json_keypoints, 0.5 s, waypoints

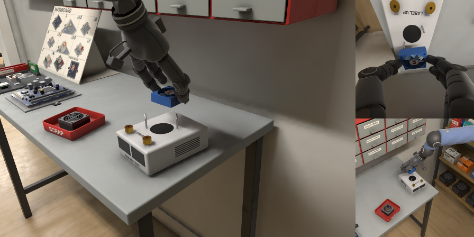R 674 -575 910, 46 -14 -88, 47 87 11, 61, tips 0 -41 177, 15 36 179, -15 49 178. Base. Camera 95 -845 1140, 83 36 -43, 38 -92 -5
{"arm": {"points": [619.1, -558.0, 1015.0, 655.0, -610.6, 905.4, 693.6, -539.6, 914.2], "thumb": [0.0, -41.4, 177.1], "index": [15.2, 35.6, 179.0], "middle": [-15.2, 49.1, 178.0]}, "base": [0.0, 0.0, 0.000]}

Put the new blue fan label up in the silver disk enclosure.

{"arm": {"points": [593.2, -537.7, 1014.1, 624.1, -589.6, 905.3, 664.5, -538.0, 912.1], "thumb": [0.0, -37.6, 176.5], "index": [15.2, 28.5, 177.2], "middle": [-15.2, 48.8, 177.9]}, "base": [-0.1, -0.1, -0.001]}
